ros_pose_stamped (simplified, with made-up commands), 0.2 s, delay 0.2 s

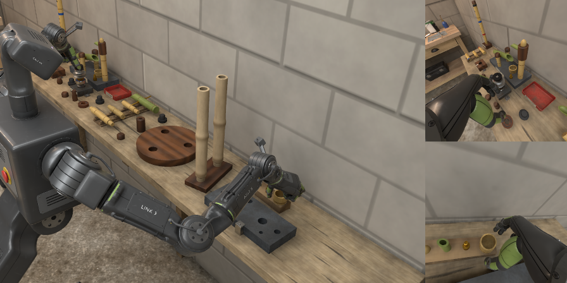R 637 -375 68, 17 29 -94, 86 -52 -1, 64, tips 15 7 124, 24 86 125, 6 86 125, -10 40 66, -21 39 60. L 477 683 189, 36 -15 -92, -22 -97 7, 42, tips 15 -18 124, 24 -75 125, 6 -75 125, -10 -40 66, -21 -39 59. Base. Camera -299 -1071 971, 57 63 -53, 76 -65 4
right_pose: {position: {x: 0.6370, y: -0.3752, z: 0.0675}, orientation: {x: -0.858, y: -0.483, z: -0.148, w: 0.088}}
right_gripper: {position: 0.0638}
right_thumb: {thumb_x: 0.0150, thumb_y: 0.0075, thumb_z: 0.1245}
right_index: {index_x: 0.0237, index_y: 0.0862, index_z: 0.1254}
right_middle: {middle_x: 0.0060, middle_y: 0.0865, middle_z: 0.1252}
right_ring: {ring_x: -0.0097, ring_y: 0.0403, ring_z: 0.0661}
right_little: {little_x: -0.0214, little_y: 0.0390, little_z: 0.0596}
left_pose: {position: {x: 0.4774, y: 0.6833, z: 0.1886}, orientation: {x: 0.975, y: -0.103, z: 0.191, w: 0.055}}
left_gripper: {position: 0.0415}
left_thumb: {thumb_x: 0.0150, thumb_y: -0.0184, thumb_z: 0.1240}
left_index: {index_x: 0.0238, index_y: -0.0748, index_z: 0.1249}
left_middle: {middle_x: 0.0060, middle_y: -0.0750, middle_z: 0.1248}
left_ring: {ring_x: -0.0096, ring_y: -0.0404, ring_z: 0.0663}
left_little: {little_x: -0.0213, little_y: -0.0390, little_z: 0.0592}
base: {forward: 0.0000, left: 0.0000, turn_left: 0.000}

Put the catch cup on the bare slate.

right_pose: {position: {x: 0.6370, y: -0.3754, z: 0.0679}, orientation: {x: -0.859, y: -0.483, z: -0.149, w: 0.088}}
right_gripper: {position: 0.0636}
right_thumb: {thumb_x: 0.0151, thumb_y: 0.0072, thumb_z: 0.1244}
right_index: {index_x: 0.0237, index_y: 0.0866, index_z: 0.1254}
right_middle: {middle_x: 0.0060, middle_y: 0.0862, middle_z: 0.1253}
right_ring: {ring_x: -0.0097, ring_y: 0.0404, ring_z: 0.0664}
right_little: {little_x: -0.0212, little_y: 0.0390, little_z: 0.0595}
left_pose: {position: {x: 0.4700, y: 0.7372, z: 0.1730}, orientation: {x: 0.987, y: -0.015, z: 0.161, w: 0.005}}
left_gripper: {position: 0.0419}
left_thumb: {thumb_x: 0.0152, thumb_y: -0.0181, thumb_z: 0.1240}
left_middle: {middle_x: 0.0060, middle_y: -0.0752, middle_z: 0.1249}
left_ring: {ring_x: -0.0097, ring_y: -0.0405, ring_z: 0.0665}
left_little: {little_x: -0.0210, little_y: -0.0390, little_z: 0.0595}
base: {forward: 0.0000, left: 0.0002, turn_left: 0.000}
